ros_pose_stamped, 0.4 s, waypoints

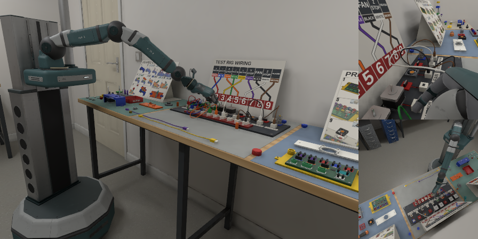R 796 359 75, 22 66 -72, 94 -34 -2, 10, tips 15 30 124, 15 65 125, 7 44 74. Base. Camera 1154 -737 297, -43 86 -27, 89 46 3
pose: {position: {x: 0.7963, y: 0.3588, z: 0.0751}, orientation: {x: -0.761, y: -0.532, z: -0.299, w: 0.222}}
gripper: {position: 0.0096}
thumb: {thumb_x: 0.0152, thumb_y: 0.0296, thumb_z: 0.1240}
index: {index_x: 0.0152, index_y: 0.0648, index_z: 0.1249}
middle: {middle_x: 0.0067, middle_y: 0.0436, middle_z: 0.0738}
base: {forward: 0.0000, left: 0.0000, turn_left: 0.000}

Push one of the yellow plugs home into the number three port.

pose: {position: {x: 0.7905, y: 0.3406, z: 0.1189}, orientation: {x: -0.766, y: -0.524, z: -0.301, w: 0.219}}
gripper: {position: 0.0082}
thumb: {thumb_x: 0.0151, thumb_y: 0.0303, thumb_z: 0.1241}
index: {index_x: 0.0153, index_y: 0.0637, index_z: 0.1254}
middle: {middle_x: 0.0066, middle_y: 0.0436, middle_z: 0.0733}
